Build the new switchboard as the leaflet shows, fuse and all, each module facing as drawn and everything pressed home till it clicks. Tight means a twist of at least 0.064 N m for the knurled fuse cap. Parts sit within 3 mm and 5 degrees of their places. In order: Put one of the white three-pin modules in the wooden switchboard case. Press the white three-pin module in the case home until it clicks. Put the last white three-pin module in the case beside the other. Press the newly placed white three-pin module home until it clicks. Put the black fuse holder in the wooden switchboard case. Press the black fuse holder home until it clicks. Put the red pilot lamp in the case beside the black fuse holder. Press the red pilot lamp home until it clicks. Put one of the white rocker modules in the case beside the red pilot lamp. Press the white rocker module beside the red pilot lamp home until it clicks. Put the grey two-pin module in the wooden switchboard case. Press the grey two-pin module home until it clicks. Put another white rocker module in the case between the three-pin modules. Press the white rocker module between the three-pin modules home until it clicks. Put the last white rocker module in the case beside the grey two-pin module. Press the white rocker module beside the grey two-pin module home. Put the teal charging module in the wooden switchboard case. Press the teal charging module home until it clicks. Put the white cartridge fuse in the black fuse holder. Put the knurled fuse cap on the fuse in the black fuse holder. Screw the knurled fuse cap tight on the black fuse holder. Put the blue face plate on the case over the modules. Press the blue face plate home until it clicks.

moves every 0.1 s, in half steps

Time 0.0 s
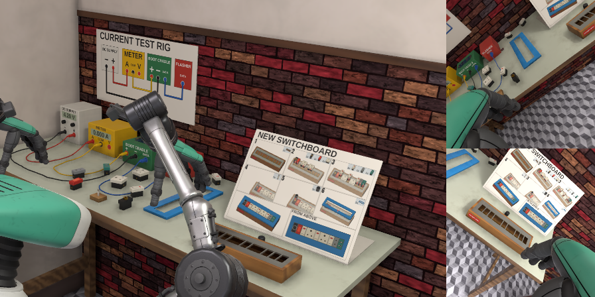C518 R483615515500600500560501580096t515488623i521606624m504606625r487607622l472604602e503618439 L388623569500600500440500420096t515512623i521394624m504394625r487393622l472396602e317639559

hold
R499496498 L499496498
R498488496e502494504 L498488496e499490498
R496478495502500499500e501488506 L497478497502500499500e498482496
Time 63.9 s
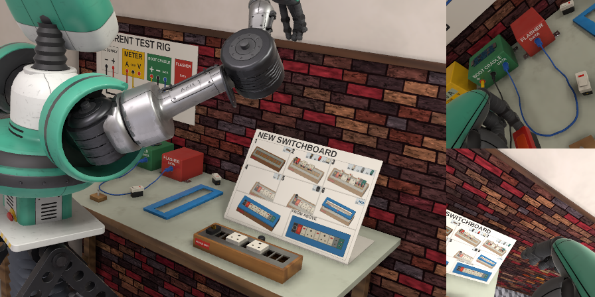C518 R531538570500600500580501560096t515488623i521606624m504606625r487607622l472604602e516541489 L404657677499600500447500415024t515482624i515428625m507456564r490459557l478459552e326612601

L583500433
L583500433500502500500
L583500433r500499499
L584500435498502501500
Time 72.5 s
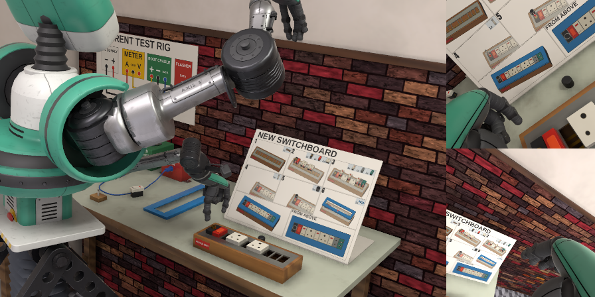C518 R531538570499600500580501560096t515488623i521606624m504606625r487607622l472604602e516541489 L506665603500600500439500421037t515488625i515416626m507456574r490459566l479461560e408638606

L437490581500510500500e427494555
L435498582501510502500e422488555
L435500582501510502500
L436498580500510500500
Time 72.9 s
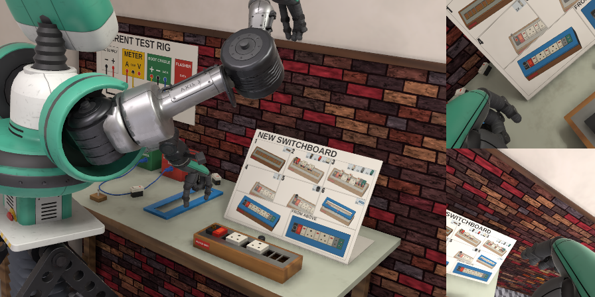C518 R531538570499600500580501560096t515488623i521606624m504606625r487607622l472604602e516541489 L492663620499600500433500425044t515494625i515412626m507456574r490459566l479461560e391636616

L436498580500510500500
L436498580500510500500
L437498581500510500500
L435498582500510500500
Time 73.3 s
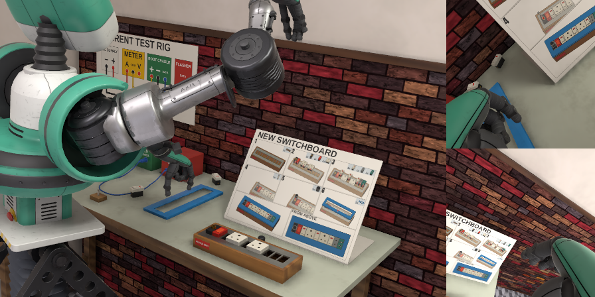C518 R531538570499600500580501560096t515488623i521606624m504606625r487607622l472604602e516541489 L476663640500600500427500431044t515494625i515412626m507456574r490459566l479461560e374630624

L436498580500510500500
L436498580500510500500e430444529
L437500581500510500500e435438527
L437498581500510500500
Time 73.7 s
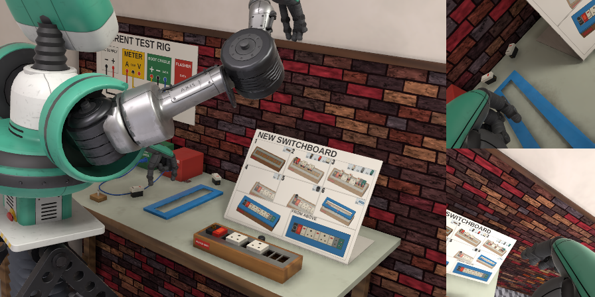C518 R531538570499600500580501560096t515488623i521606624m504606625r487607622l472604602e516541489 L462663657500600500422500437044t515494625i515412626m507456574r490459566l479461560e358619629

L437498581500510500500
L436500580500510500500
L439500581500510500500
L447514570500508500500
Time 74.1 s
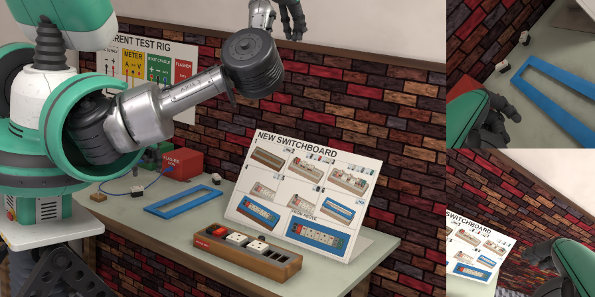C518 R531538570499600500580501560096t515488623i521606624m504606625r487607622l472604602e516541488 L447663674500600500418500443044t515494625i515412626m507456574r490459566l479461560e348605632

L458532556500506500500
L474540535
L489536514
L498522501
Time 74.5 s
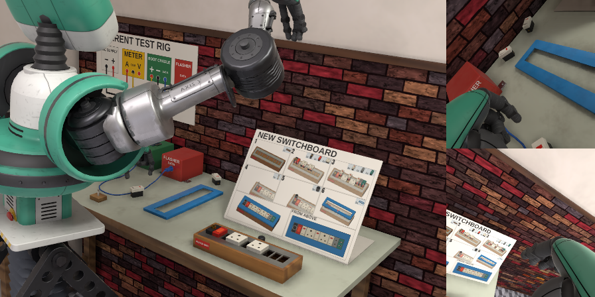C518 R531538570499600500580501560096t515488623i521606624m504606625r487607622l472604602e516541488 L441671682500600500416500445044t515494625i515412626m507456574r490459566l479461560e347605632

L499508498
L499502498
hold
L500502500
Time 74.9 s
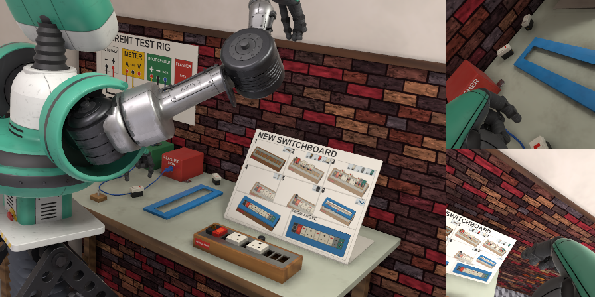C518 R531538570500600500580501560096t515488623i521606624m504606625r487607622l472604602e516541488 L441672682500600500416500445044t515494625i515412626m507456574r490459566l479461560e347605631

L497514499t500496500i500503500
L495532498
L494542496i500503500
L496538497t500497500i500503500
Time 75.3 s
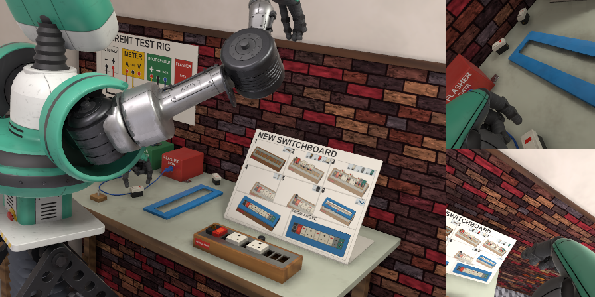C518 R531538570499600500580501560096t515488623i521606624m504606625r487607622l472604602e516541488 L440679681500600500416500445039t515490625i515415626m507456574r490459566l479461560e347608630

L497530499t500497500i500503500
L500520500t500497500i500504500
L500510500t500497500i500504500
Lt500497500i500504500
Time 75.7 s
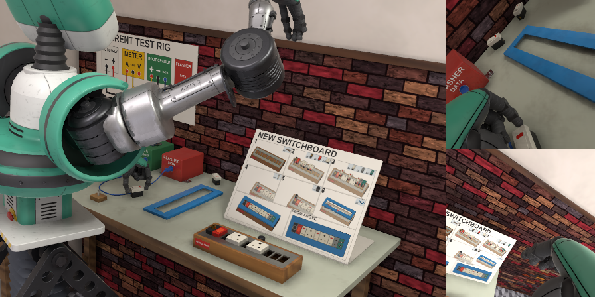C518 R531538570499600500580501560096t515488623i521606624m504606625r487607622l472604602e516541488 L440683681500600500416500445033t515486625i515420626m507456574r490459566l479461560e348611629

Lt500497500i500505500
Lt500496500i500505500
Lt500496500i500506500
Lt500496500i500506500
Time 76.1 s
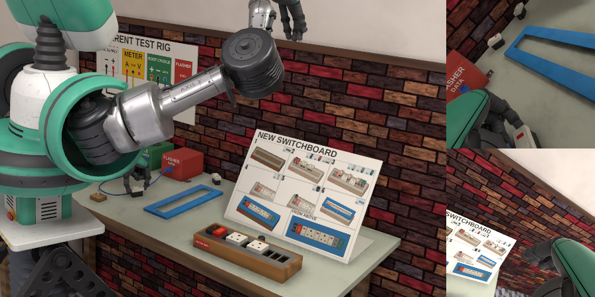C518 R531538570499600500580501560096t515488623i521606624m504606625r487607622l472604602e516541488 L440682681500600500416500445026t515483625i515426626m507456574r490459566l479461560e348611629

L500500500t500500499i500502500
Lt500493499i500507499r500500499l500500499
Lt501486498i501514497m500500497r500500497l500500497
Lt501480496i502519495l501500497
Lm500500497r500500497
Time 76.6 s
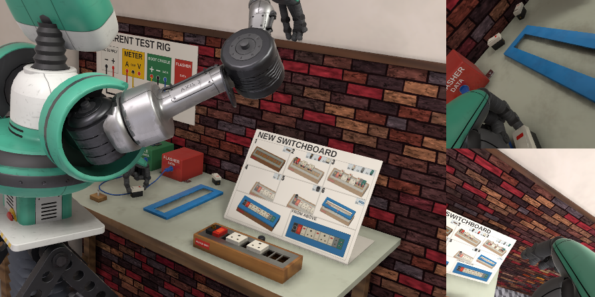C518 R531538570499600500580501560096t515488623i521606624m504606625r487607622l472604602e516541488 L440683681500600500416500445024t515481624i515428626m507456571r490460563l479461557e348611629

Lt502479496i503520495m500500497r500500497l501499498
Lm500500497l500500498
Lm500500497r500500497l500500498
Lt501480496m500500497l500500498
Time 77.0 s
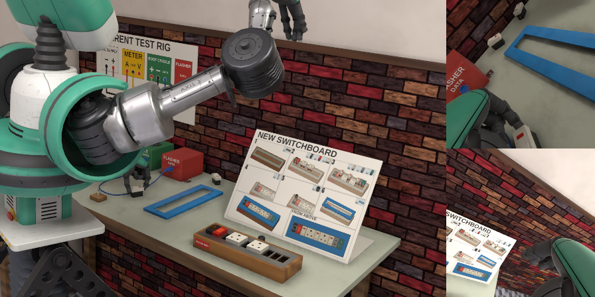C518 R531538570499600500580501560096t515488623i521606624m504606625r487607622l472604602e516541488 L440683681500600500416500445024t515481624i515428626m507456568r491460560l479460554e348611629

L500498500m500500497r499500497l500499498
L500476500
L501448497m500500497r500499498l500499498
L503422496
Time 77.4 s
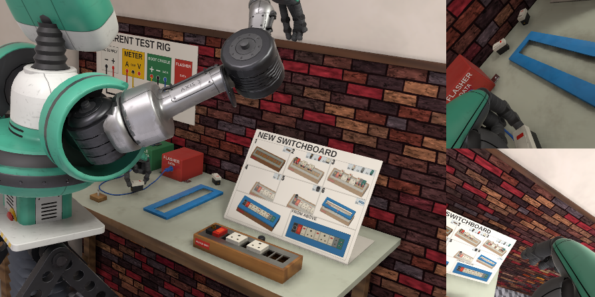C518 R531538570499600500580501560096t515488623i521606624m504606625r487607622l472604602e516541488 L440675681500600500416500445024t515481624i515428626m507456564r490459558l478459552e347608630

L504408494
L517412476500498500500m500499499r500499499l500499499
L534428455500496500500
L550456438500492500500
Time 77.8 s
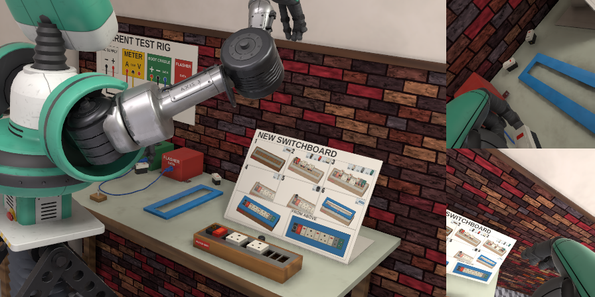C518 R531538570500600500580501560096t515488623i521606624m504606625r487607622l472604602e516541488 L444659677500600501417501444024t515481624i515428626m507455563r490458557l478458551e345600633

L558482427498490501500t502480496r499499499
L564496420498490501500
L564500420500492500500
L564500420500492500500
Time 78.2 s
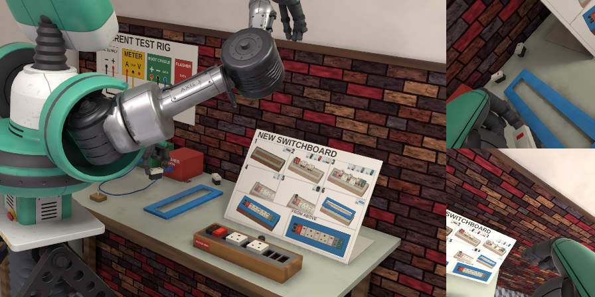C518 R531538570500600500580501560096t515488623i521606624m504606625r487607622l472604602e516541489 L460657658500600500422500438024t515481624i515428626m507455563r490457556l478458551e354611632

L566500420500490500500
L566500421500490500500
L566500421500492500500
L564500420500492500500
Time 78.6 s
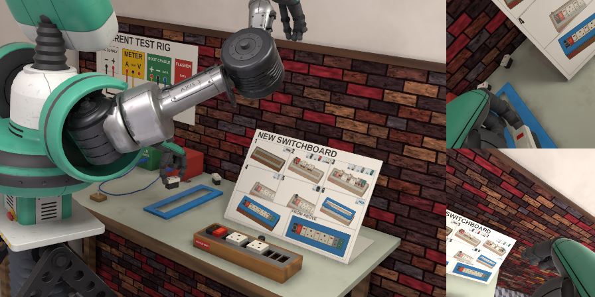C518 R531538570500600500580501560096t515488623i521606624m504606625r487607622l472604602e516541488 L475657641499600500426500433024t515481624i515428626m507455563r490457556l478458551e370624629

L564500420500490500500
L565500422499490498500
L566500420499490498500
L566502420500490500500
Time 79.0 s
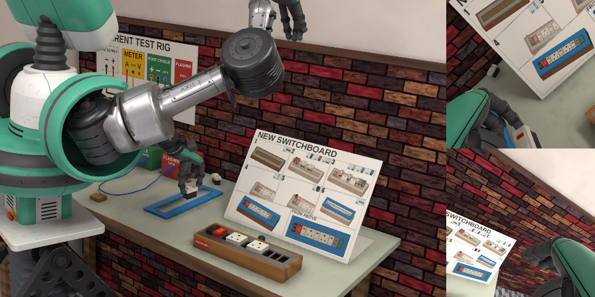C518 R531538570500600500580501560096t515488623i521606624m504606625r487607622l472604602e516541488 L487657627500600500431500428024t515481624i515428626m507455563r490457556l478458551e388632622

L564500420500492500500
L565500422500492500500
L566502421500490500500
L566502420500490500500e581498452
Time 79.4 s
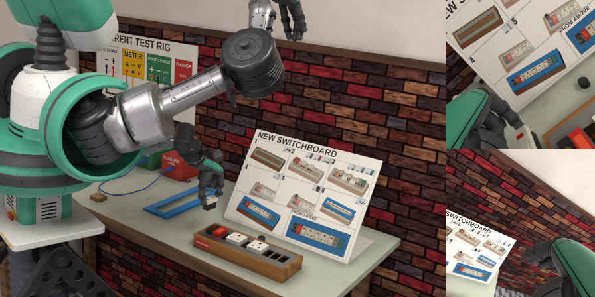C518 R531538570500600500580501560096t515488623i521606624m504606625r487607622l472604602e516541488 L502657610500600500436499423024t515481624i515428626m507455563r490457556l478458551e407635612

L563504423502492499500e575492453
L552520437502494499500e554494456
L538540455499494498500
L519548475
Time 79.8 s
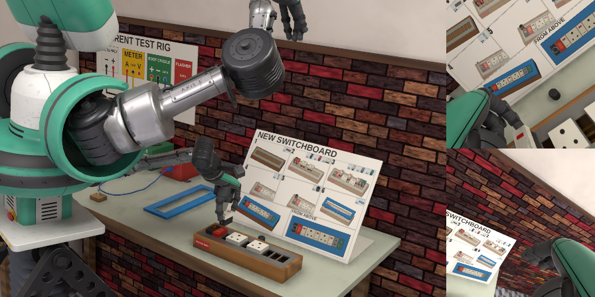C518 R531538570499600500580501560096t515488623i521606624m504606625r487607622l472604602e516541489 L514662596500600501440500420024t515481624i515428626m507455563r490457556l478458551e419634603

L505542491
L500526500
hold
hold
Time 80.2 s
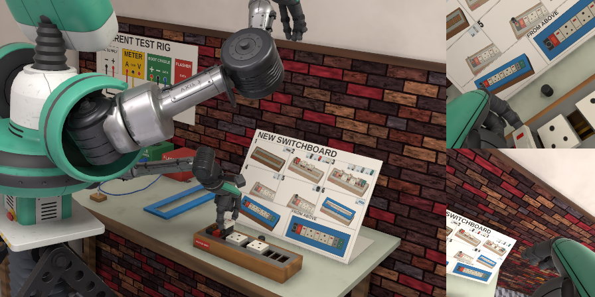C518 R531538570500600500580501560096t515488623i521606624m504606625r487607622l472604602e516541489 L515668595500600500440500420024t515481624i515428626m507455563r490457556l478458551e419635601

hold
hold
L499502503500498500500
L500506504
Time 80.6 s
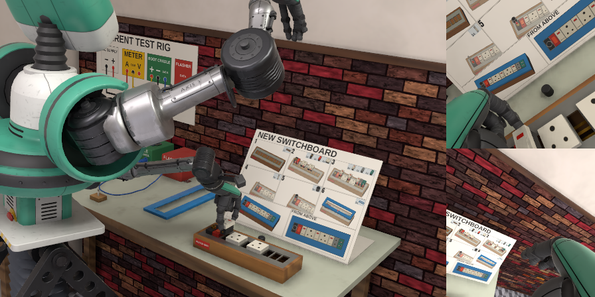C518 R531538570499600500580501560096t515488623i521606624m504606625r487607622l472604602e516541488 L515668595500600500441500419024t515481624i515428626m507455563r490457556l478458551e419635601

L501508502
L500510500
L499510498
L500510500
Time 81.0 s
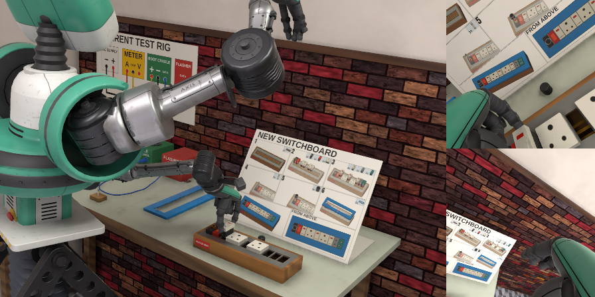C518 R531538570499600500580501560096t515488623i521606624m504606625r487607622l472604602e516541489 L515670596500600500441500419024t515481624i515428626m507455563r490457556l478458551e418635601

L500512500
L500512500
L500510500
L500510500
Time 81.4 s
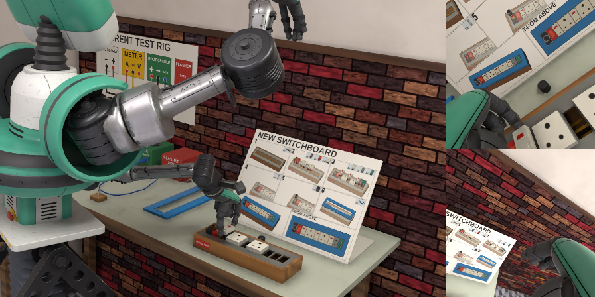C518 R531538570499600500580501560096t515488623i521606624m504606625r487607622l472604602e516541489 L515672596500600500441500419024t515481624i515428626m507455563r490457556l478458551e418636601

L499510498
L499510498
L500510500
L500508500
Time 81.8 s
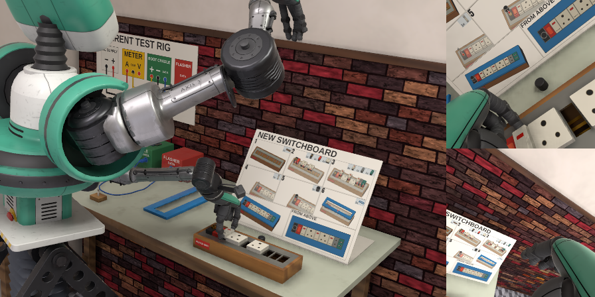C518 R531538570499600500580501560096t515488623i521606624m504606625r487607622l472604602e516541489 L515675595500600500441500419024t515481624i515428626m507455563r490457556l478458551e418636600

L500504500
hold
hold
Lt502488498i501512498
Lt500498500i500502500
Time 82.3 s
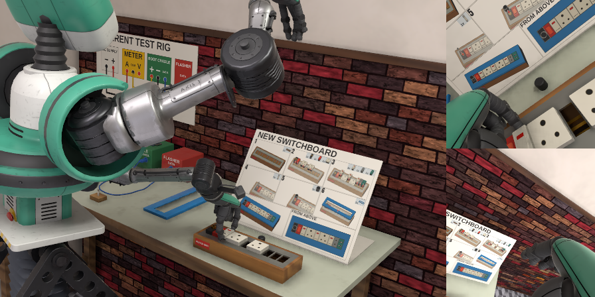C518 R531538570499600500580501560096t515488623i521606624m504606625r487607622l472604602e516541489 L515675595500600500441500419025t515482624i515428626m507455563r490457556l478458551e417636600

L500498500t500501500i500499500
L500494500t500501500i500499500
L500486500t500502500i500498500
L500480500t500502500i500498500
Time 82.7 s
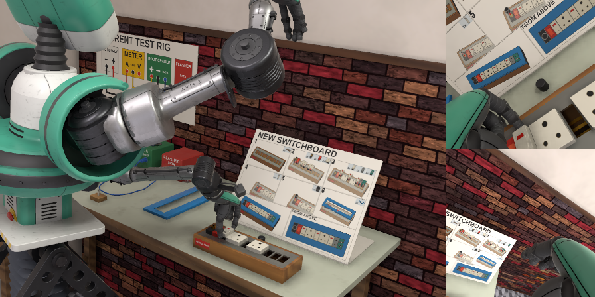C518 R531538570499600500580501560096t515488623i521606624m504606625r487607622l472604602e516541489 L515673595500600500441500419029t515484625i515425626m507455563r490457556l478458551e418636600

L500480500t500506500i500493500m500501503r500501502l500501502
L500482500t500503500i500495500m500501506r500501504l500501503
Lm500500507r501503505l501502506
Lm500500506r500501506l500501504
